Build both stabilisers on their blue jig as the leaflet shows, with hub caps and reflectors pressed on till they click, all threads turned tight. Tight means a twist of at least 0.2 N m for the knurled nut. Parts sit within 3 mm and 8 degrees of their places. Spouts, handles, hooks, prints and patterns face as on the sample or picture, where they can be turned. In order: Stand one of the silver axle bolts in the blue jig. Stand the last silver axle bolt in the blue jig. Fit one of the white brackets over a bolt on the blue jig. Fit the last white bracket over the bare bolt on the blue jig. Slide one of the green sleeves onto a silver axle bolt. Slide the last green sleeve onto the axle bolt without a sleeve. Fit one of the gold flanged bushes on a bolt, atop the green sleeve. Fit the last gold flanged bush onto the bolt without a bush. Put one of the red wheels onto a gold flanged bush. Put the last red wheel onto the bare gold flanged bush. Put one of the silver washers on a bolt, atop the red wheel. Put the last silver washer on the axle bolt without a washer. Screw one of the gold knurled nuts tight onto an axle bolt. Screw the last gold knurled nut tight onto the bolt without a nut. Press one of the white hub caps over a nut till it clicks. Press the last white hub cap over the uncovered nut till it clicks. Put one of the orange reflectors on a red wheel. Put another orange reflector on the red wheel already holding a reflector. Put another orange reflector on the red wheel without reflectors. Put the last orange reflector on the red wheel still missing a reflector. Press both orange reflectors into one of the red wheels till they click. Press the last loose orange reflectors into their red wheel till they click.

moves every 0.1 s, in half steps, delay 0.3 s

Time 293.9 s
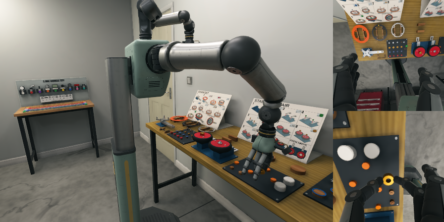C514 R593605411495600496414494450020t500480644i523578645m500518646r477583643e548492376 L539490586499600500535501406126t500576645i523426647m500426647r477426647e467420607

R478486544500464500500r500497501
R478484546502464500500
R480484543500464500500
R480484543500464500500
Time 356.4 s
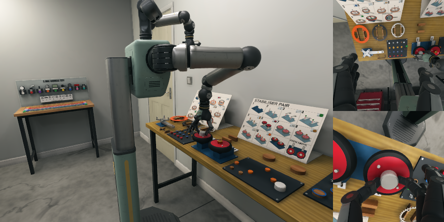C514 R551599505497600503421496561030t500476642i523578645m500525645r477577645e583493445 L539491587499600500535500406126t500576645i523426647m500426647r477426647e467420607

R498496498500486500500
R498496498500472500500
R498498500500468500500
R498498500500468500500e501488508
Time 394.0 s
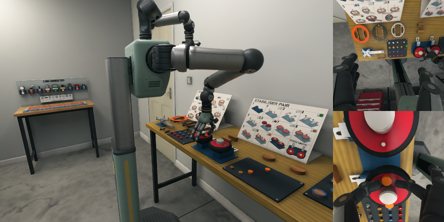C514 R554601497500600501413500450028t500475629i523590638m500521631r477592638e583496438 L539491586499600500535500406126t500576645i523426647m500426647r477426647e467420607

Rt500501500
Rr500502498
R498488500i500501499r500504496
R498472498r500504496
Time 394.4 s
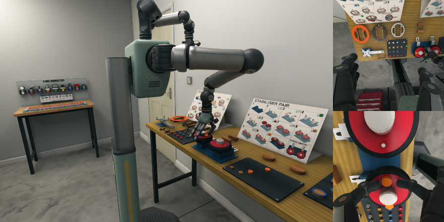C514 R554601496500600501413500450030t500475629i523600631m500523631r477600631e583496437 L539491586499600500535500406126t500576645i523426647m500426647r477426647e467420607

R501452494t500499500m500501500
R506434487500498500500r500504496
R517446465498496500500r500504496
R535482436498492500500
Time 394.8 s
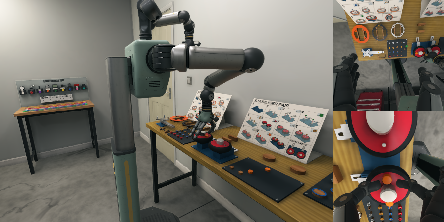C514 R554598496500600501413500450030t500475629i523602629m500523631r477599632e583494437 L539491586499600500535500406126t500576645i523426647m500426647r477426647e467420607

R545514419500490500500e476496400
R548524414500490500500
R548524414500490500500r500504496
R548526414500490500500
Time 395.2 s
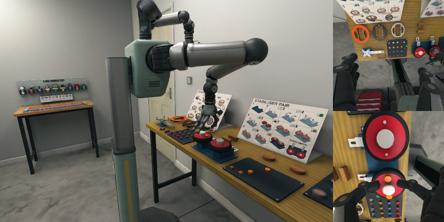C514 R558589489500600500415500448031t500475629i523602629m500524631r477599632e581487426 L539491587500600500535500406126t500576645i523426647m500426647r477426647e467420607

R547526417500490500500
R547524419500490498500
R547524417500490498500r500504496e459500441
R549524416500490498500e462498449
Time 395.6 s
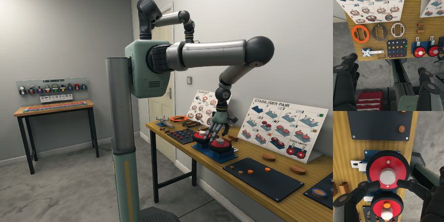C514 R569595470499600500419499441031t500475629i523602629m500524631r477599633e573489405 L539491586499600500535500406126t500576645i523426647m500426647r477426647e467420607

R551524416498490498500e463504455
R549524416498490500500e464516463
R544530425500492500500r500504496e469524470
R539542434500492498500e484518484
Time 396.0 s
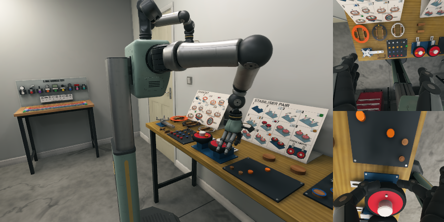C514 R580600451499600500424499435032t500474629i523602629m500524631r477598633e563490391 L539490586500600500535500406126t500576645i523426647m500426647r477426647e467420607

R526546454e498512498
R511538478e507514509
R499526494r500504496
R498512502
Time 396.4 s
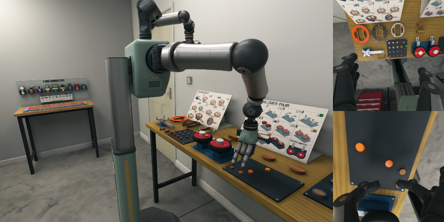C514 R590608434499600499428499430032t500474629i523602629m500524631r477598633e557494384 L539490586499600500535500406126t500576645i523426647m500426647r477426647e467420607

hold
hold
R496498501r500506494
hold
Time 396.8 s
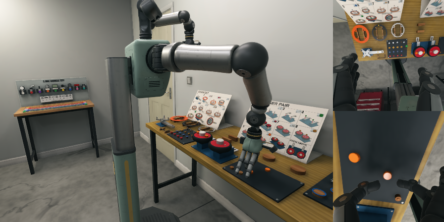C514 R592615431499600499429499430032t500474629i523602629m500524631r477598633e558496385 L539491586499600500535500406126t500576645i523426647m500426647r477426647e467420607

hold
Rr500504496
R498498502
hold
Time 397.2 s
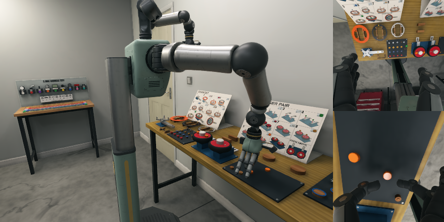C514 R592615431500600499429499430032t500474629i523602629m500524631r477599632e558496385 L539490586499600500535500406126t500576645i523426647m500426647r477426647e467420607

R498496502
hold
R496498503r500504496
hold
R498500500
R498508500500498500500
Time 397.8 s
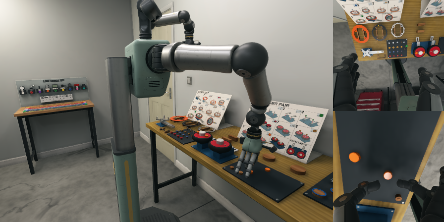C514 R592615431500600499429499430032t500474629i523602629m500524631r477598633e558496385 L539490586499600500535500406126t500576645i523426647m500426647r477426647e467420607

R498518500r500504496
R498526500
R498528500t500502500m500498500
R498518500t500505500m500494500
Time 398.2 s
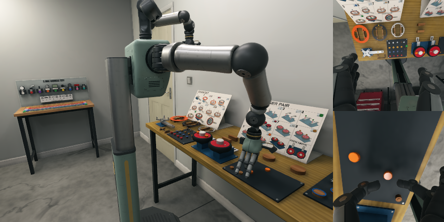C514 R592616431500600499429499429032t500474629i523602629m500524631r477598633e558496385 L539490586499600500535500406126t500576645i523426647m500426647r477426647e467420607

R496508501t500509500m500491500
R498502500m500495500
Rt500501499i500499501m500497498r500504497
Rt500497500i500501500m500498500r500505496
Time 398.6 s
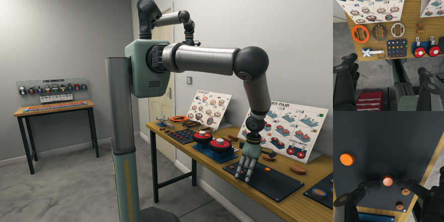C514 R592621431499600499429499429030t500475629i523602629m500523631r477598633e560498387 L539491586499600500535500406126t500576645i523426647m500426647r477426647e467420607

Rt500498499i500500501m500497499
Rt500501499i500497503m500494498r500500499
Rt500501500i500499501m500499500r500501499
Rt500501500
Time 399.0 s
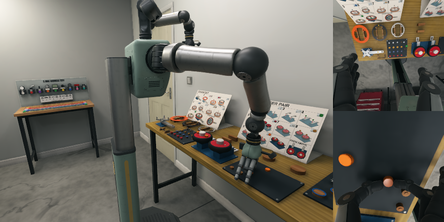C514 R592622431500600499429499429018t500480629i523602629m500516630r477600631e560498387 L539490586499600500535500406126t500576645i523426647m500426647r477426647e467420607

Rt500502500m500498500
Rt500504498i500499501m500496498r500500499
Ri500496503r500498502
Ri500495504m500495498r500497503
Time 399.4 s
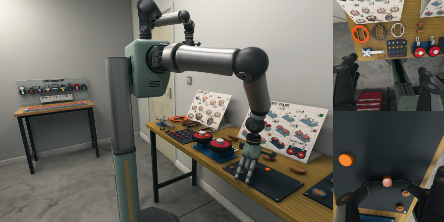C514 R592622431500600499429499429016t500480629i523601631m500514630r477600632e560498387 L539490586499600500535500406126t500576645i523426647m500426647r477426647e467420607

Rt500504499i500496504m500494498r500498502
R498496500t500505498i500494505m500493497r500497502
R498494500i500494505m500492497r500496503
R498480502t500506497m500491496r500495503
R495464505
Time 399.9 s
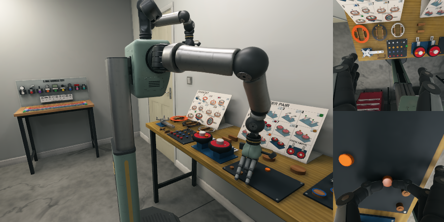C514 R592622431499600499429499429016t500480629i523597634m500514630r477597635e560498387 L539491586499600500535500406126t500576645i523426647m500426647r477426647e467420607

R483450523500504500500i500498502r500499501
R470442545500508500500
R461442564500510500500
R454448575498510500500
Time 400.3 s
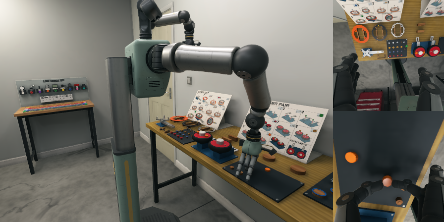C514 R591616432499600499429499430016t500481629i523591638m500514631r477587641e559497386 L539491586499600500535500406126t500576645i523426647m500426647r477426647e467420607

R451452582498512500500e535486535
R451454580500512502500e539482545
R452454577500512502500
R450454578500512500500
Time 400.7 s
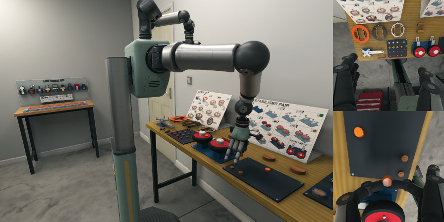C514 R583605446500600499424499435016t500481629i523588641m500514631r477588640e560494387 L539490586499600500535500406126t500576645i523426647m500426647r477426647e467420607

R449452580500512500500
R450456578500512502500
R454468575500512502500
R459486568500512500500
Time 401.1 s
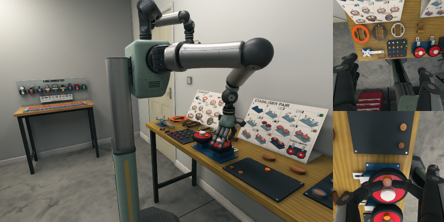C514 R574596462500600499419499442016t500481629i523588641m500514631r477589640e568491397 L539491586499600500535500406126t500576645i523426647m500426647r477426647e467420607

R472508542
R488522516
R496520501
R497510496
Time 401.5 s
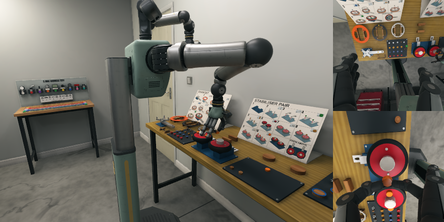C514 R564589480500600499414499450016t500481629i523588641m500514631r477589640e577489413 L539491586499600500535500406126t500576645i523426647m500426647r477426647e467420607

R498502498
hold
hold
R498512502498500500500e505500509
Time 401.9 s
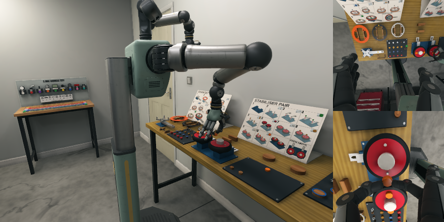C514 R563593481500600499413499450016t500481629i523588641m500514631r477589640e578492416 L539490586499600500535500406126t500576645i523426647m500426647r477426647e467420607

R498524502496500501500
R498530500
R498530498
R498522498
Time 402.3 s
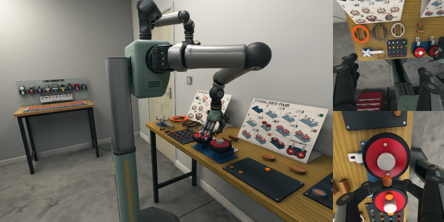C514 R563594481499600499414499450016t500481629i523588641m500514631r477589640e578492417 L539491586499600500535500406126t500576645i523426647m500426647r477426647e467420607

R498512500
R496506501
hold
hold
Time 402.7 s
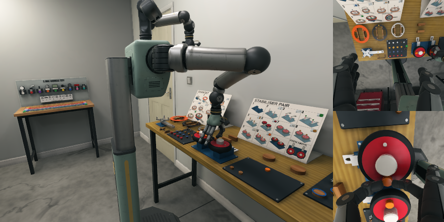C514 R563601481499600497414498450016t500481629i523588641m500514631r477589640e579496419 L539491586499600500535500406126t500576645i523426647m500426647r477426647e467420607

hold
Rt500503499i500501500m500495498r500501500
R498496500t500499500m500499500
Rm500501500
Rt500499500
Rt500498500i500499501m500502500
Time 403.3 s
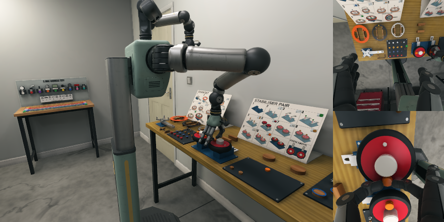C514 R563601481499600498414498450016t500481629i523588641m500514631r477589640e579496419 L539491586499600500535500406126t500576645i523426647m500426647r477426647e467420607

Rt500496500i500506496m500506500r500506496
Rt500494500i500510493m500508500r500510493
Rt500496500i500510492m500507500r500510492
R498500498t500498500i500508494r500506495
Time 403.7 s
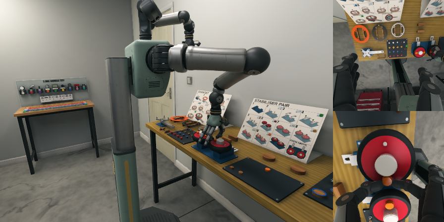C514 R563601481499600498414498450017t500480629i523588640m500515631r477589640e579496419 L539491586499600500535500406126t500576645i523426647m500426647r477426647e467420607

Ri500507494r500504497
Ri500507494
R500498498i500504496r500504497
Rr500504497
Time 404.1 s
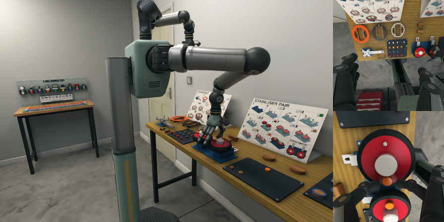C514 R563601481499600498414498450029t500475629i523596635m500522631r477597634e579496419 L539491586499600500535500406126t500576645i523426647m500426647r477426647e467420607

hold
R498490498
R498474498
R505460493m500501500
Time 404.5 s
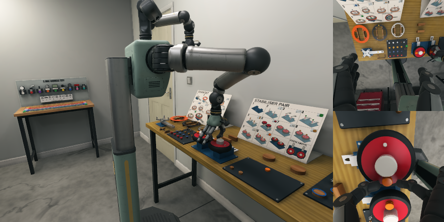C514 R563601481499600498414498450030t500475629i523602630m500523631r477601631e579496419 L539491586499600500535500406126t500576645i523426647m500426647r477426647e467420607

R518452483
R536468467
R553500448
R564524438e474500443
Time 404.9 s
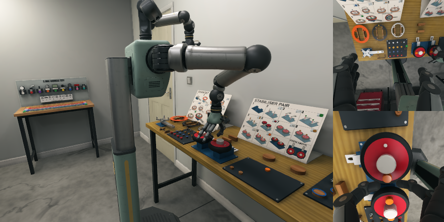C514 R564596480499600498414498450030t500475629i523602629m500523631r477602629e579493417 L539491586499600500535500406126t500576645i523426647m500426647r477426647e467420607

R570532436
R570530436502500500500
R568530436
R568530438
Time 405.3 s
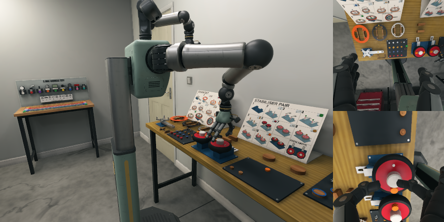C514 R575595470499600498414498450031t500475629i523603629m500524631r477602629e574491406 L539490586500600500535500406126t500576645i523426647m500426647r477426647e467420607

R568530438
R568530438e490504487
R568530438e495504495
R566528438500502498500e503506504
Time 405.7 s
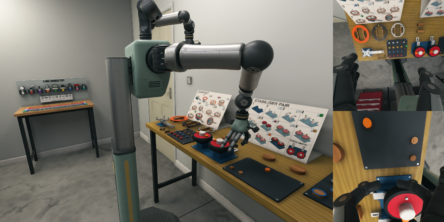C514 R590602456498600498414498450031t500475629i523603629m500524631r477602629e568493397 L539491586499600500535500406126t500576645i523426647m500426647r477426647e467420607

R565528442
R550524454502500498500
R528522472
R510514488
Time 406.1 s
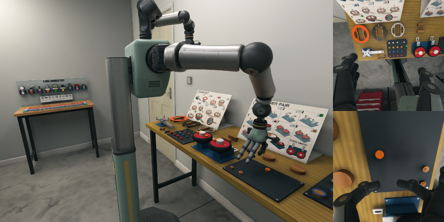C514 R605609441498600498413498450031t500475629i523603629m500524631r477602629e567494396 L539491586499600500535500406126t500576645i523426647m500426647r477426647e467420607

R501508496
hold
R498498500
hold
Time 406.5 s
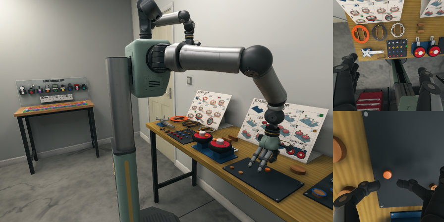C514 R613614434499600499413499450031t500475629i523603629m500524631r477602629e568497397 L539490586499600500535500406126t500576645i523426647m500426647r477426647e467420607

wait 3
R498496502
hold
R498496502
hold
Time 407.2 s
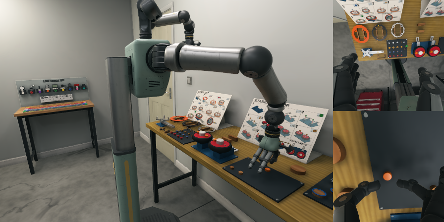C514 R613615434499600499413499450031t500475629i523603629m500524631r477602629e568497397 L539490586499600500535500406126t500576645i523426647m500426647r477426647e467420607

R496498503
hold
hold
R498508500
R498518500
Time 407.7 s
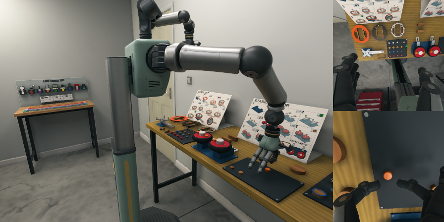C514 R613615434499600499413499450031t500475629i523603629m500524631r477602629e568497397 L539491586499600500535500406126t500576645i523426647m500426647r477426647e467420607

R498524500
R498526500t500502500m500498500
R496518501t500506500m500494500
R498508500t500509500m500491500
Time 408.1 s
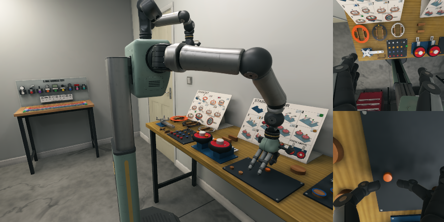C514 R613618434499600499413499450031t500475629i523603629m500524631r477602629e568498398 L539490586499600500535500406126t500576645i523426647m500426647r477426647e467420607

R498502500t500505500m500498499
Rt500501499i500498502m500497498r500498501
Rt500498500i500500501m500498500r500500499
Rt500501500m500496501r500501499
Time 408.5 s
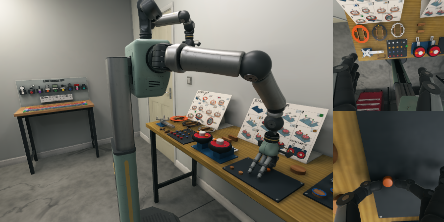C514 R613622434499600499413499450019t500480629i523603629m500518631r477602629e569500399 L539491586499600500535500406126t500576645i523426647m500426647r477426647e467420607

Rt500503500m500496501
Rt500505500m500496500
Rt500501499m500498499
Rt500502498i500501499m500495497r500497503
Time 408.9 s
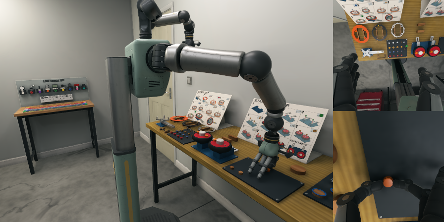C514 R613622434499600499413499450017t500481629i523602630m500515631r477602629e569500399 L539490586499600500535500406126t500576645i523426647m500426647r477426647e467420607

Rt500502498i500498501m500494497r500495504
Rt500504498i500497503m500493497r500494505
Ri500496504m500493497r500494505
Rt500505497i500496503m500492496r500494505
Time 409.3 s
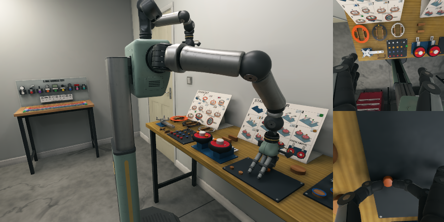C514 R613621434499600499413499450015t500482629i523600631m500515631r477602630e569500399 L539491586499600500535500406126t500576645i523426647m500426647r477426647e467420607

Rt500506497i500495504m500491496r500494505
Ri500495503r500493505
Ri500497502r500493504
R496494501
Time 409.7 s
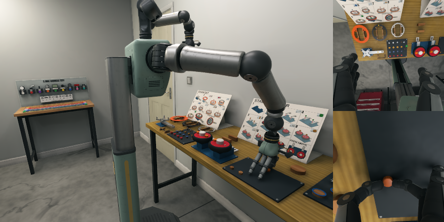C514 R613621434499600499413499450015t500481629i523594637m500514631r477595636e569500399 L539491586499600500535500406126t500576645i523426647m500426647r477426647e467420607

R496480503i500495503r500494504
R493466505m500491495r500493504
R471456520r500493504
R443454538i500496502r500497502
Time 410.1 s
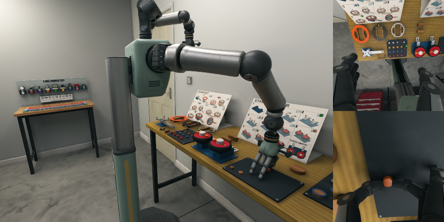C514 R613621434499600499413499450015t500481629i523590639m500514631r477588640e569500399 L539491586499600500535500406126t500576645i523426647m500426647r477426647e467420607

R428454549i500496502r500497501
R425452553e497478492
R423452555i500496502r500499500e500482498
R423452555i500496502r500498501e502488502
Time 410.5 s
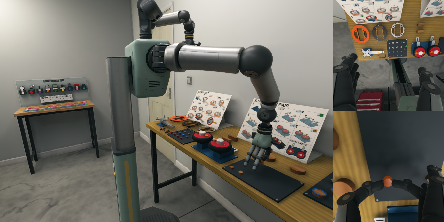C514 R605612440500600499413499450015t500481629i523585642m500514631r477582644e567496395 L539490586499600500535500406126t500576645i523426647m500426647r477426647e467420607

R423454553e507486509
R423454553
R424456551
R432460546
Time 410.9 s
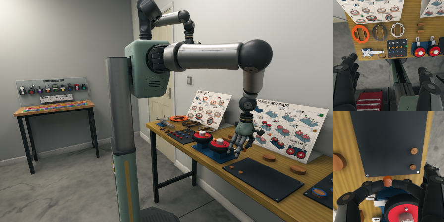C514 R589602452500600499413499450015t500481629i523581644m500514631r477580644e566493393 L539491586499600500535500406126t500576645i523426647m500426647r477426647e467420607

R452476533
R471496520
R485502510
R492500503
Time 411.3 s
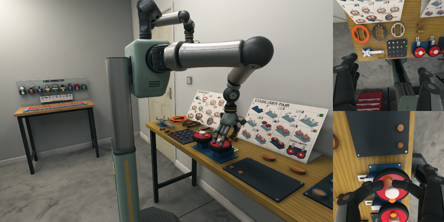C514 R575593463500600499413500450015t500481629i523580645m500514631r477578645e568490397 L539491586499600500535500406126t500576645i523426647m500426647r477426647e467420607

hold
hold
hold
hold
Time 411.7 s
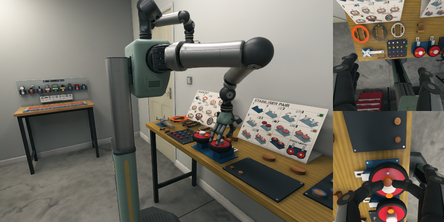C514 R572593465499600499413499450015t500481629i523580645m500514631r477578645e570490399 L539491586499600500535500406126t500576645i523426647m500426647r477426647e467420607

hold
hold
R500500500
hold
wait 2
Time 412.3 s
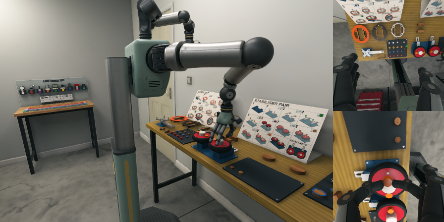C514 R572593465499600499413499450015t500481629i523580645m500514631r477578645e570490399 L539491586499600500535500406126t500576645i523426647m500426647r477426647e467420607

R498512498
R496526499
R496530501
R498528500
R498522500
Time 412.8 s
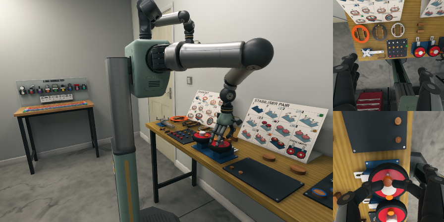C514 R572595465499600499413499450015t500481629i523580645m500514631r477578645e570491399 L539491586499600500535500406126t500576645i523426647m500426647r477426647e467420607

R496514501502500500500
hold
hold
hold
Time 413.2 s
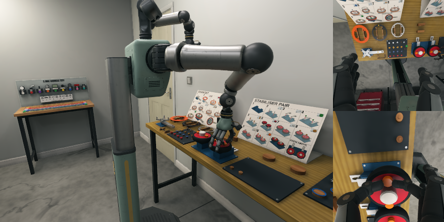C514 R572601465499600499413499450015t500481629i523580645m500514631r477578645e570494400 L539491586499600500535500406126t500576645i523426647m500426647r477426647e467420607

hold
Rt500505498i500499500m500493497
R498498500t500502499m500498499
Rt500499500i500501500m500501500
Ri500501500
Rt500498500m500501500
R498498500t500497500i500504498m500503500r500504498
